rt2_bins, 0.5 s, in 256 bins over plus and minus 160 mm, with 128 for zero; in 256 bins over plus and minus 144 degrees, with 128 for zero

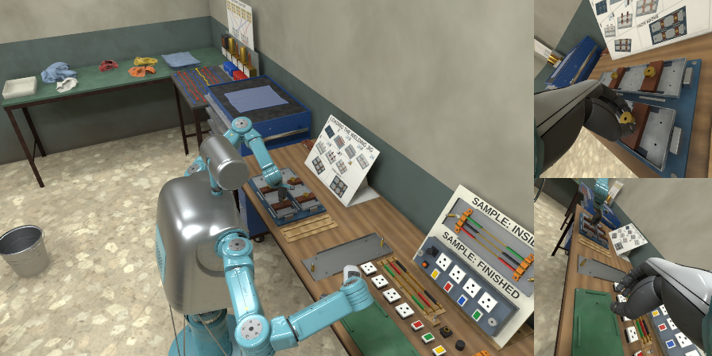R 392 -436 192, 15 21 -97, 55 79 26, 22, tips 15 29 124, 22 65 125, 4 65 125. L 451 200 80, 0 -1 -100, -59 -81 1, 18, tips 16 -29 124, 24 -62 125, 6 -63 125. Base. Camera -128 -1109 1198, 30 76 -57, 92 -39 -4

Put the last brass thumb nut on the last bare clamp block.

0 128 128 128 128 128 128 196 128 128 128 128 128 128 128 128 128 128 129 123 129 128 128 246 128 128 128 128 128 128 128 128 128 128 128 128
